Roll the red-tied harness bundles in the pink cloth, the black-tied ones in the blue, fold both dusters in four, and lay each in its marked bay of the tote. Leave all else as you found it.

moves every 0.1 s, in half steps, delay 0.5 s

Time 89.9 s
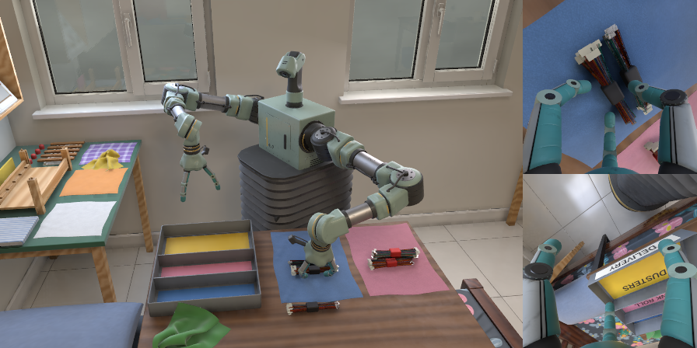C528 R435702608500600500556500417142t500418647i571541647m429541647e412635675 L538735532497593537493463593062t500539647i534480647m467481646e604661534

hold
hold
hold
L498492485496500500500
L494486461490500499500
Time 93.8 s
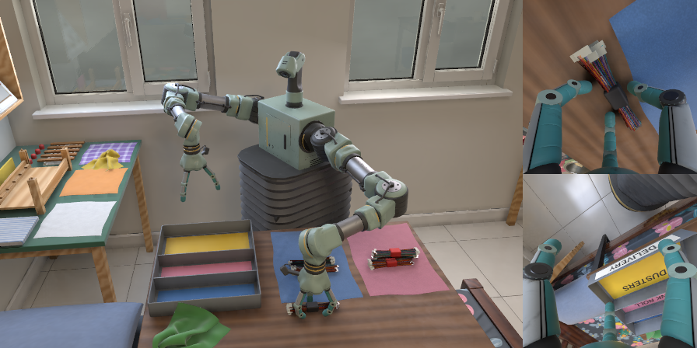C528 R435702608500600500556500417142t500418647i571541647m429541647e412635675 L532739491500600500489500599055t500535647i531482647m469482646e591668528

Lt500495500i496503500m504502500
Lt500495500i496503500m504502500
Lt500495500i495503500m504502500
Lt500495500i495503500m504502500
Lt500500499i495503500m504503500
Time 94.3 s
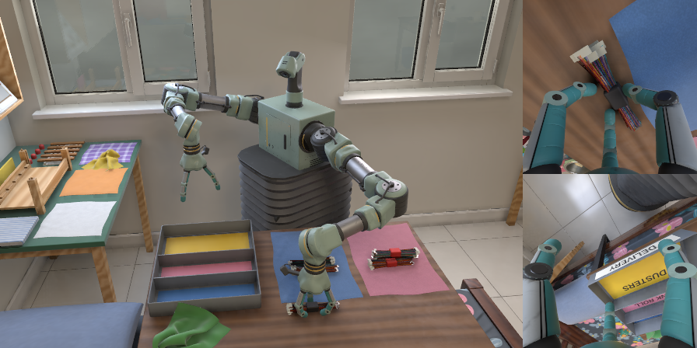C528 R435702608500600500556500417142t500418647i571541647m429541647e412635675 L532739491500600500489500599042t500528647i525485647m474485646e591668528

Lt500501499i495504499m504503500
Li494504499m504503500
Li495504499m504503500
Li495504500m505503500
Lt500499500i495504500m505503500
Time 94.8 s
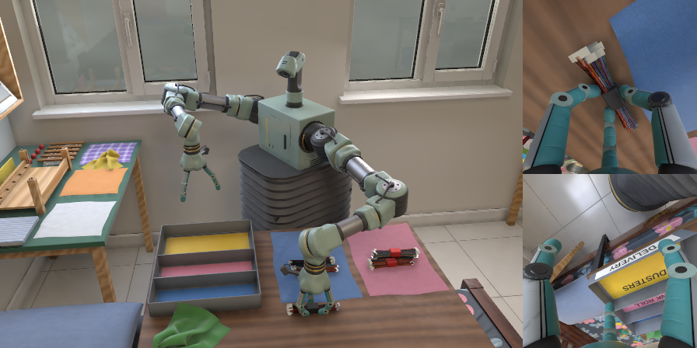C528 R435702608500600500556500417142t500418647i571541647m429541647e412635675 L532739491500600500489500599030t500523647i519488647m480487647e591668528

Lt500499500i495504500m505504500
Li494504499m505504499
Li493505498m506504499
Li493505498m506504499
Li494505499m505504499
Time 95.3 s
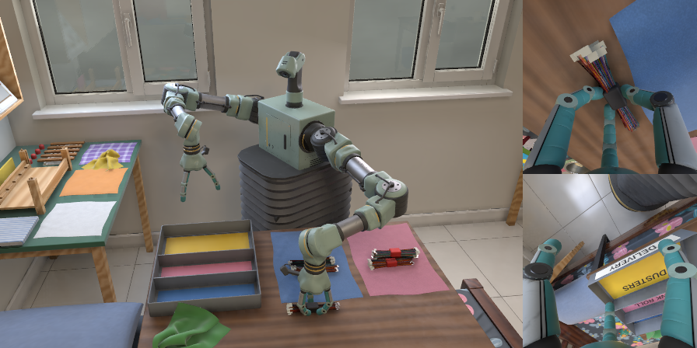C528 R435702608500600500556500417142t500418647i571541647m429541647e412635675 L532739491500600500489500599024t500525647i514491647m484490647e591668528

Li495505499m505504499
Lm506504499
Lt500492498i493506495m507505496
Lt500487495i487509490m512508491
Lt500483493i482512486m516511487
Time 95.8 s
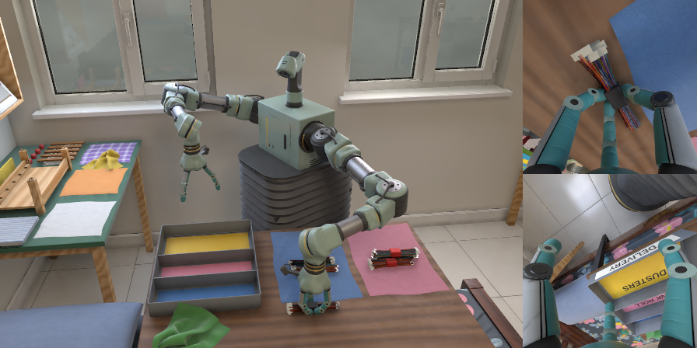C528 R435702608500600500556500417142t500418647i571541647m429541647e412635675 L532739491500600500489500599017t500527647i508493648m491493648e591668528

hold
Li484511488m515510489
hold
hold
L501484502
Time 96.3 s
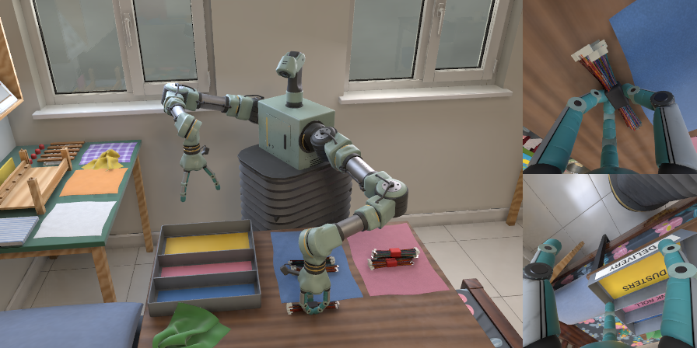C528 R435702608500600500556500417142t500418647i571541647m429541647e412635675 L532739491500600500489500599012t500526647i505495647m494495646e591668528

L500470504
L500450507
L501438513
L504436528500502500500
L509440547
L516448577
L522456605500502500500
